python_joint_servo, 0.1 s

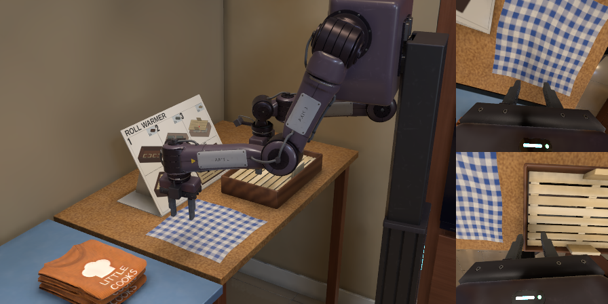R joints -12 4 -20 104 0 -91 24, 369 -113 123, 0 0 -100, -5 -100 0, 37. L joints 18 9 2 66 -69 -76 -24, 495 213 99, 0 -10 -100, -100 -3 0, 47. Torso joints 942. Base. Camera -228 1627 1002, 35 -84 -41, -93 -38 0
right.servo_j([-0.201, 0.078, -0.354, 1.809, -0.005, -1.590, 0.414])
right.gripper.move(0.037)
left.servo_j([0.310, 0.149, 0.037, 1.159, -1.208, -1.325, -0.426])
left.gripper.move(0.047)
torso.move(0.942)
base.move(0.000, 0.000, 0.000)

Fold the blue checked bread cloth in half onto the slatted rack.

right.servo_j([-0.165, 0.054, -0.356, 1.772, -0.072, -1.597, 0.321])
right.gripper.move(0.040)
left.servo_j([0.300, 0.208, -0.097, 1.158, -1.146, -1.276, -0.511])
